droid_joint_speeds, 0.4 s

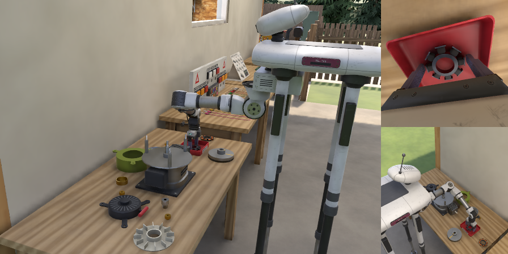R joints -9 90 116 98 93 64 -89, 640 -297 17, 0 -1 -100, -1 -100 1, 100. Torso joints 672. Base. Camera -17 1576 850, 32 -89 -33, -94 -35 3

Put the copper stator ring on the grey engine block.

[-0.02, 0.14, -0.13, 0.09, -0.13, 0.11, 0.10, 0.09, 0.000, 0.000, 0.000, 0.000]
